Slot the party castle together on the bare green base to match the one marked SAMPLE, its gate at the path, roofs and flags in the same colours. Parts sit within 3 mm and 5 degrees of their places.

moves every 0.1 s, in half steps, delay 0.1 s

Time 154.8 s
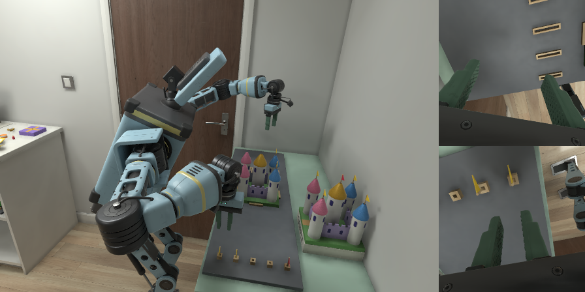C524 R508645423503600504402502518023e447598371 L573612591501600499444499417074e507573628

R496524492 L500500500
R500512500
R500504500
hold
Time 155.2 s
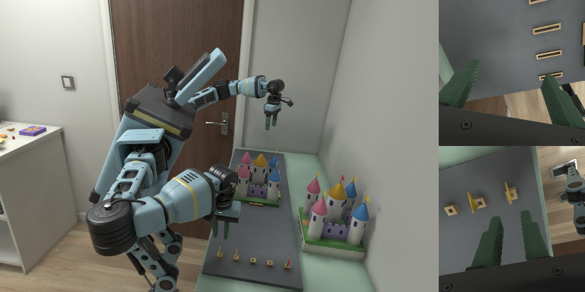C524 R507649422503600504402502518023e445599371 L573612591500600499444499417074e507573628

hold
R500520500504498502500
R500540498506494504500
R500550498504494504500
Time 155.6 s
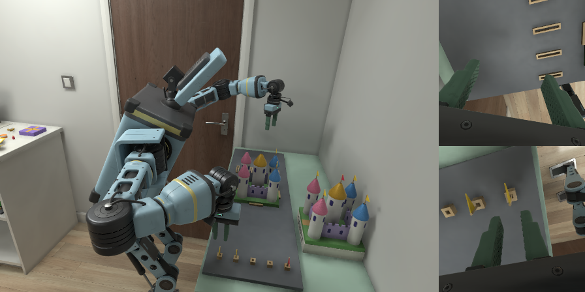C524 R507652422502600506401501517023e445599371 L573612591501600499444499417074e507573628

R502552498502496502500
R500542500
R500526500
R500512500
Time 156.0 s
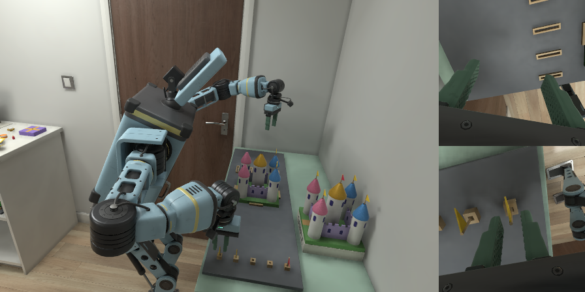C524 R507662421500600508401499514023e446599371 L573612591501600499444499417074e507573628

R500504500
hold
R500500500500500500478
hold
hold
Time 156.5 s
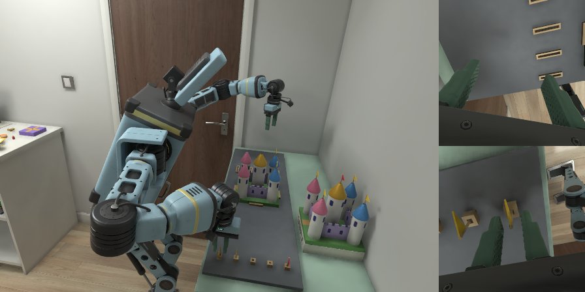C524 R507663421500600508401499514014e446599371 L573612591501600499444499417074e507573628

hold
R500496500
R500480500
R500460500e498504500
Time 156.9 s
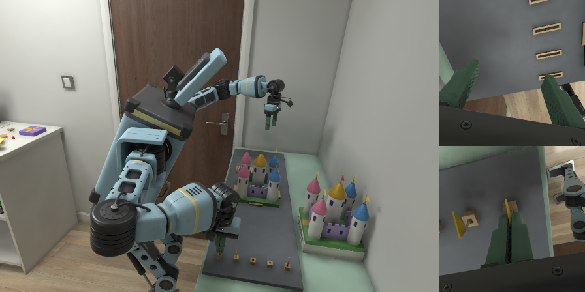C524 R507662421500600508401499514003e446599371 L573612591501600499444499417074e507573628

R502434506e504502500
R504412514
R507404532
R512410550
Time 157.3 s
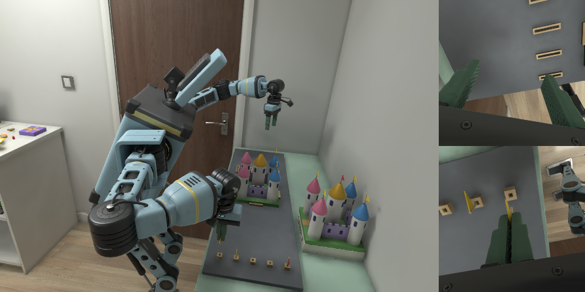C524 R508646423500600507401499514003e450598371 L573612591501600499444499417074e507573628

R520424571e594472511
R523440587e609462520
R527456599498498500500e615456534 Le498498500
R526468603
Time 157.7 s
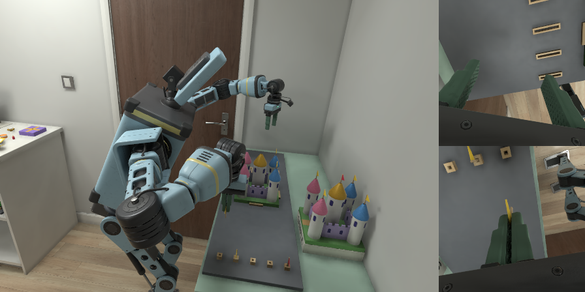C524 R512631437500600507401499514003e465593374 L573611591501600499444500417074e507572628

R526468605498500500500
R526470605
R526474603
R526472605500500500500e587454583
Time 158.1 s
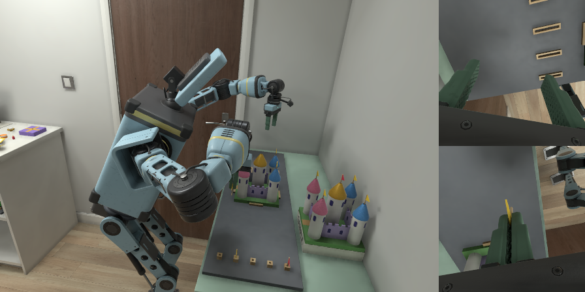C524 R517624460500600504401500514003e491584386 L573612591501600499444499417074e507573628

R526472603
R526472603498500500500
R526474603
R526472603
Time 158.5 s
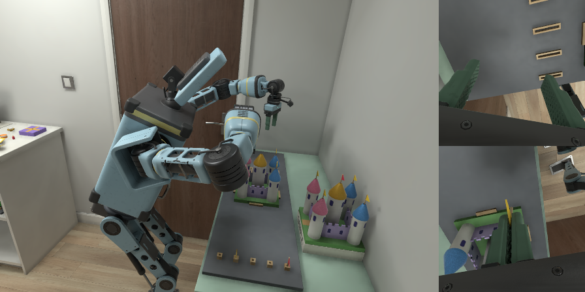C524 R524617486500600502401499514003e513573412 L573612591500600499444499417074e507572628

R526472603500502498500e539466599
R527472601498502498500e530466603
R525472601e524474603
R527472603e516476605
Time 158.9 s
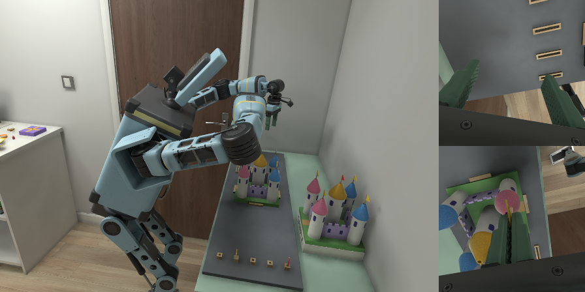C524 R530611508500600501401500515003e520567435 L573612591500600499444499417074e507572628

R527474601500500500500
R527476599498500500500
R523490589
R519510575
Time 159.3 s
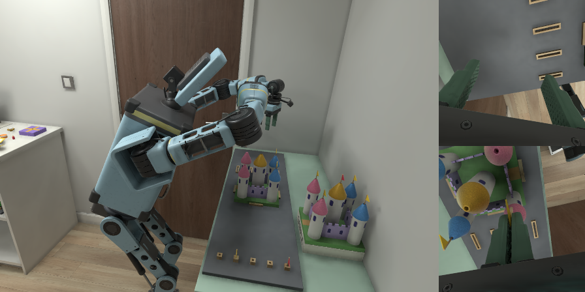C524 R536606531500600499401500515003e522564459 L573612591500600499444499417074e507573628

R514532547500500498500
R509542524
R506538510e504512504
R502526502
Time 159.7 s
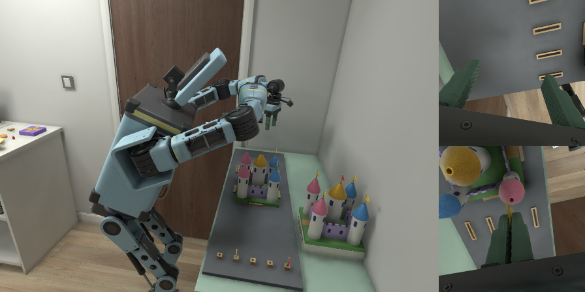C524 R538613540501600499401501515003e522568466 L573612591501600499444499417074e507573628

R500512500
hold
hold
hold
R500504500498498500500
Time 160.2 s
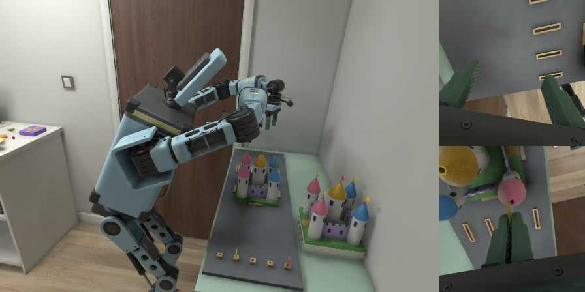C524 R538615540501600499401501515003e523568465 L573612591501600499444499417074e507573628

R500508500496494500500
R500510502496492500500
R500510502
R500510500
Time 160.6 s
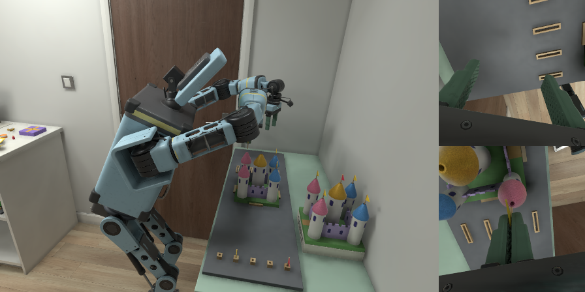C524 R538617541501600497401501511003e523569466 L573612591501600499444499417074e507573628

R500510500
R500510500
R498510500
R500508500
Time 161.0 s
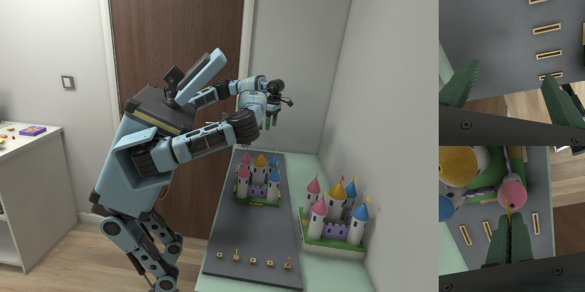C524 R538619541501600497401501511003e523570466 L573612591501600499444499417074e507573628

R500508500
R500510500
R500510500
R500510500
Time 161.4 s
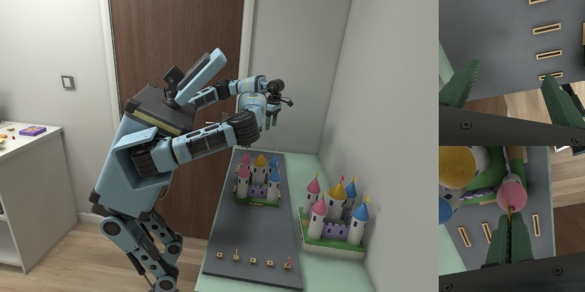C524 R538621541501600497401501511003e524571466 L573612591501600499444499417074e507573628

R500510498
R500510498
R500510498
R500510500
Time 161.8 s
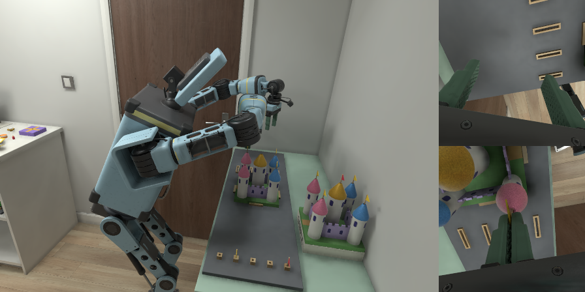C524 R538623540501600497401501511003e524572466 L573612591501600499444499417074e507573628

R500510500
R500508500
R500500500
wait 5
R500500500500500500517
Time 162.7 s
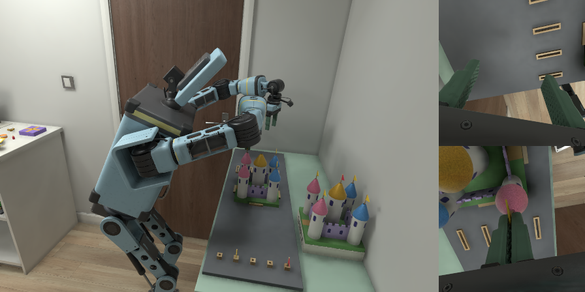C524 R538624540501600497401501511003e524573466 L573612591501600499444499417074e507573628

hold
hold
hold
hold
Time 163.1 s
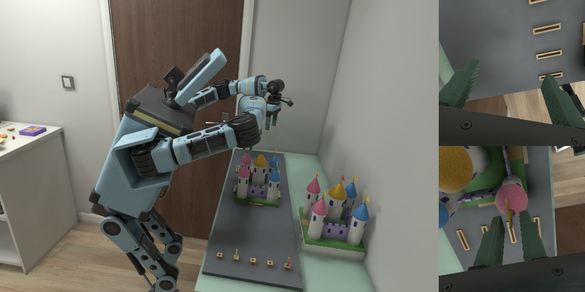C524 R538625540501600497401501511020e524573466 L573612591501600499444499417074e507573628

R500488500
R500468498
R499454482
R494450454502500500500
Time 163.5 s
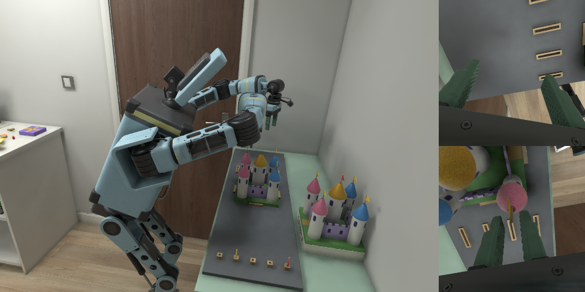C524 R538620540501600497401501511020e524572466 L573612591501600499444499417074e507573628

R491472424
R487506404502500500500e500500396
R486530395502502500500e496510390
R486534391502502500500e490520386
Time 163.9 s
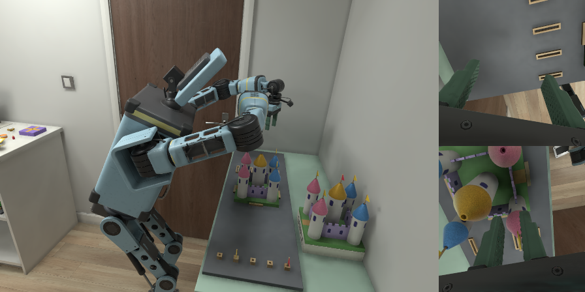C524 R536617522502600499401502511020e524569450 L573612591501600499444499417074e507573628

R486534393502500502500e482526385
R486534391502500502500e474530387
R486534393502500500500e466532393
R486534393502502500503e456530394
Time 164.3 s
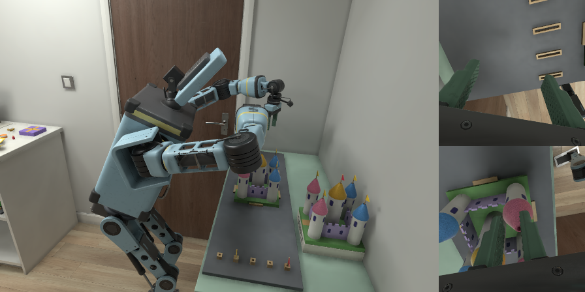C524 R532625495501600502401501512020e517576418 L573612591501600499444499417074e507572628

R484536391e447534398
R486532391502500500500e435530400
R486534391
R486532393502502500500
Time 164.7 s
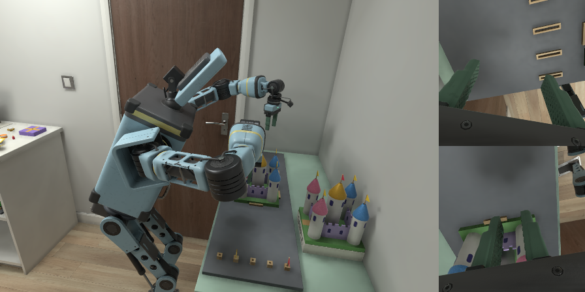C524 R529633471501600504401501512023e503584396 L573612591501600499444499417074e507573628

R484534391
R486534391
R486534393502500502500
R486532393
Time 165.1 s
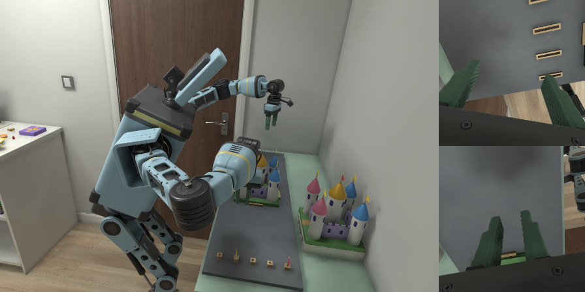C524 R525640447500600506401500513023e483592380 L573612591501600499444499417074e507573628

R485530399502500500500
R485528407
R489524420500502500500
R492520438
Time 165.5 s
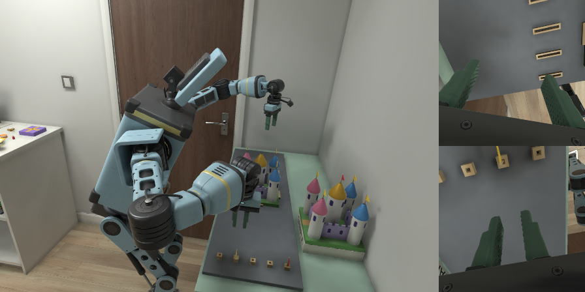C524 R522646427500600508401499514023e463597373 L573612591501600499444499417074e507573628

R494516454500500500500
R495510466
R497506480
hold
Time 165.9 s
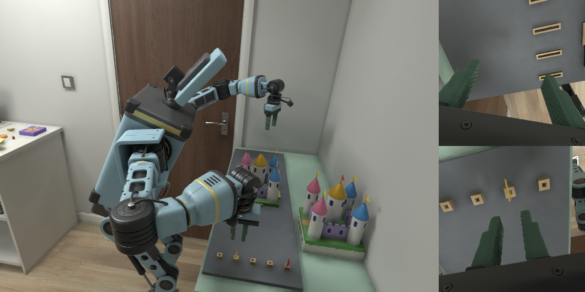C524 R521649419500600508401499514023e457598372 L573612591501600499444499417074e507573628

hold
R502502500
R502518500
R500538500
R500548500
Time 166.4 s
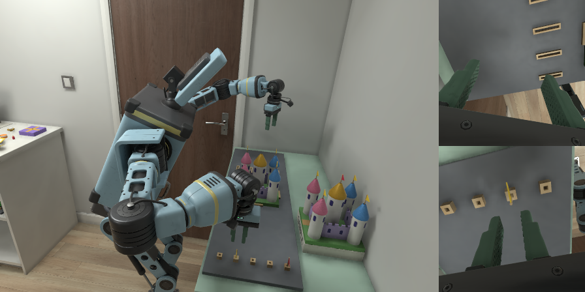C524 R521652419500600508401499514023e457599372 L573612591501600499444499417074e507573628

R500550500
R500540500
R500528500500500498478
R500514500
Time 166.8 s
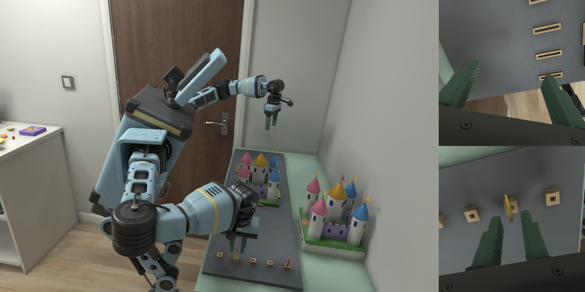C524 R521662419500600508401499513022e457600372 L573612591501600499444499417074e507573628

hold
hold
R502496500
R502480500
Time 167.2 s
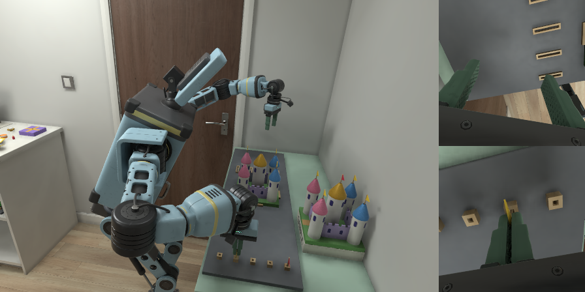C524 R521663419501600508401500513003e457600372 L573612591501600499444499417074e507573628

R500458504
R503432518
R505418538
R510428568498500502500e562478512 Le500500498
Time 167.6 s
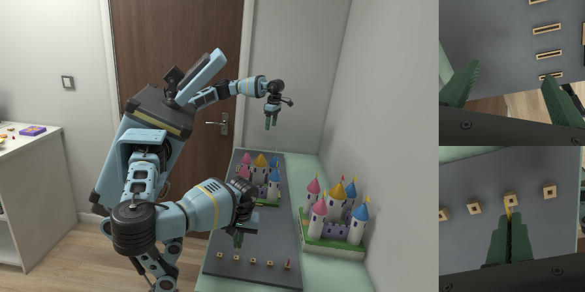C524 R522651422501600508401500514003e460598372 L573612591501600499444499417074e507573628

R513446594e585472521
R516454605498500502500e599468531
R514456607498500500500
R514456605498500500500
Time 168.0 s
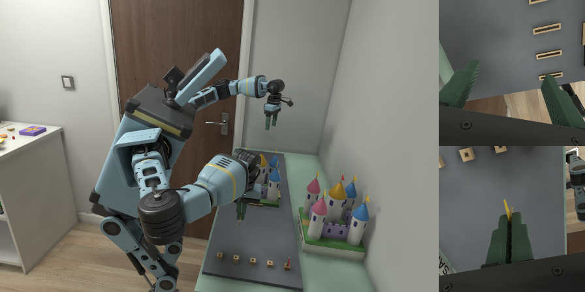C524 R524640439500600506401500514003e475593376 L573612591500600499444499417074e507573628

R514456605498502500500
R514456607e594458571
R514456607498500500500e583454579
R514456607e577456585
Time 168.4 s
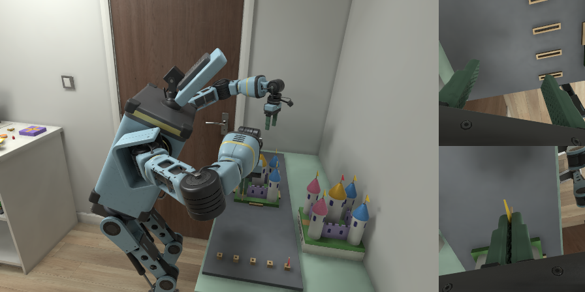C524 R527630462501600503401500515003e497585390 L573612591501600499444499417074e507572628

R514456605498500500500e569460590
R515454603498500500500e559456596
R515456603498500500500e549458598
R513462594e537464591
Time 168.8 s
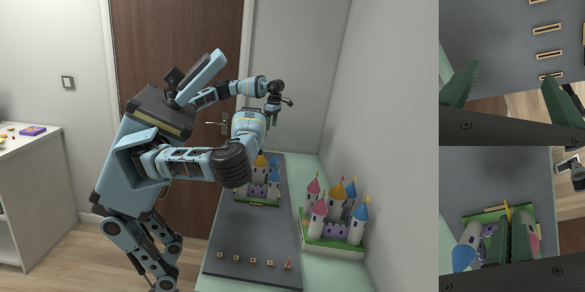C524 R531619488501600501401501515003e515572416 L573612591501600499444499417074e507572628

R509468584498500500500
R510478566
R506498550
R505510528
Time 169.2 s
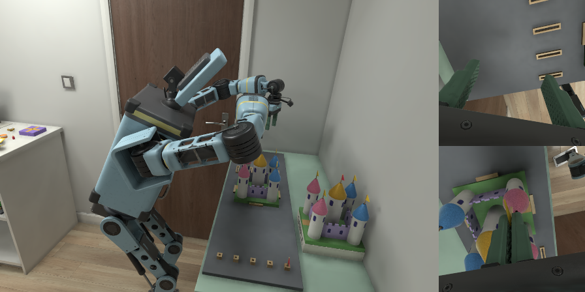C524 R533613506501600499401501515003e520568431 L573612591501600499444499417074e507573628

R502518512500500500500
hold
R500504500
hold
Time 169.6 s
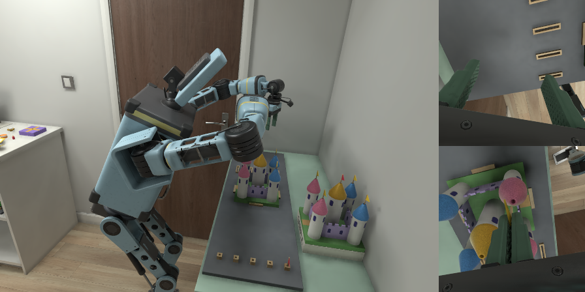C524 R533616508501600499401501515003e521570433 L573612591500600499444499417074e507573628

hold
R498502498
R496506498500502500500
R496508500500504500500
R498510500
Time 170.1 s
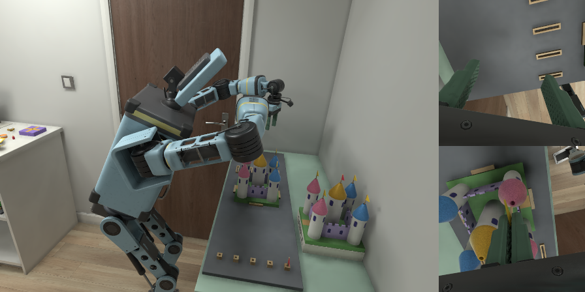C524 R533617508501600499401501516003e521570432 L573612591501600499444499417074e507573628

R498510500
R500510500
R500510500
R500510500
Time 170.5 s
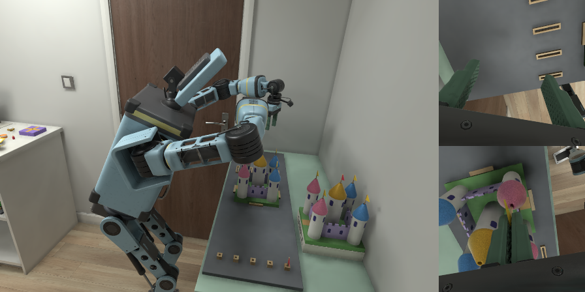C524 R533619508501600499401501517003e521571432 L573612591501600499444499417074e507573628

R500508500
R500508500
R500510500
R500510498
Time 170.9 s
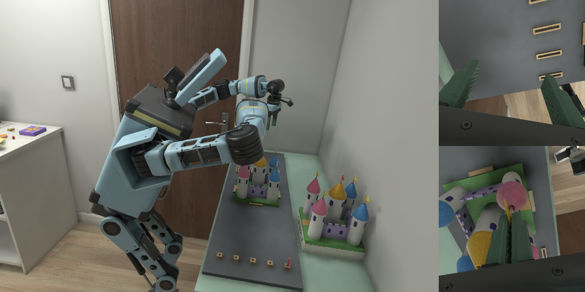C524 R533621508501600499401501517003e521572432 L573612591501600499444499417074e507573628

R500510498
R500510498
R500510500
R500510500
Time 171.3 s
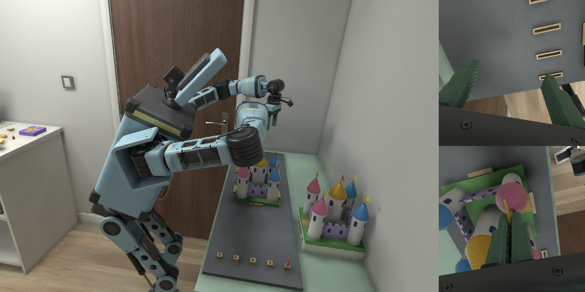C524 R533624508501600499401501517003e522573432 L573612591501600499444499417074e507573628

R500508500
R500504500
hold
hold
R500502500500500500517
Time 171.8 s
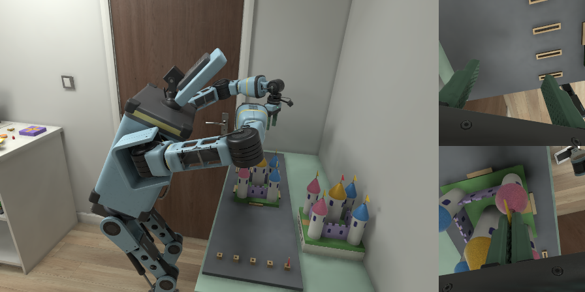C524 R533624508501600499401501517003e522574432 L573612591501600499444499417074e507573628

hold
hold
hold
R500494500
R500478500e494482500
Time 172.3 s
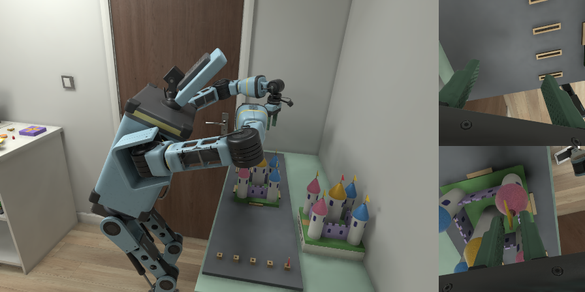C524 R533625508501600499401501517020e522574432 L573612591501600499444499417074e507573628

R502462494
R507452474
R514456448502500500500
R523486423
